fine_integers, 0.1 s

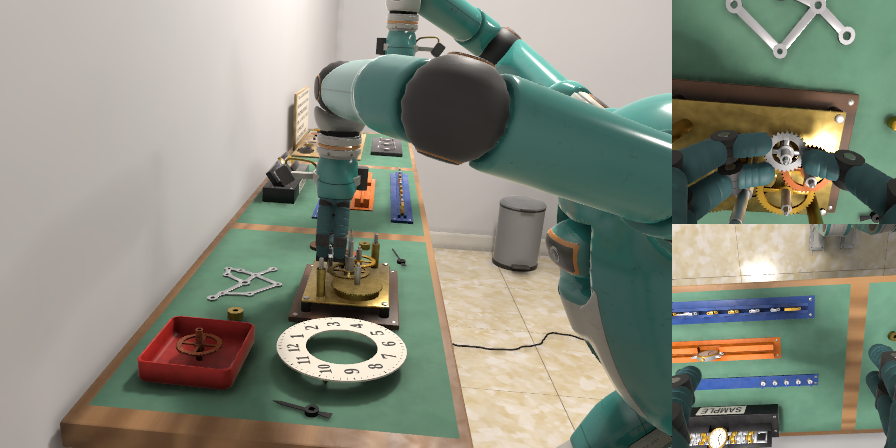R 416 -338 212, 0 0 -100, 0 100 0, 126, tips 0 -75 146, 12 74 147, -12 74 147. L 500 67 48, 1 -2 -100, 3 -100 2, 19, tips 0 21 130, 12 -16 130, -12 -14 130. Base. Camera 446 903 355, 6 -95 -30, -100 -8 5
41606,-33775,21245,4,31414,13,12610,0,-7489,14558,1152,7363,14674,-1151,7363,14674,50001,6729,4766,31245,429,217,1870,0,2091,12962,1152,-1618,13044,-1151,-1359,13042,0,0,0

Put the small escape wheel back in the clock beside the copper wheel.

41619,-33779,21244,4,31415,14,12610,0,-7487,14559,1152,7361,14675,-1151,7361,14675,50005,6735,4672,31253,427,209,2545,0,2491,12962,1152,-2018,13044,-1152,-1759,13042,-12,-13,-1
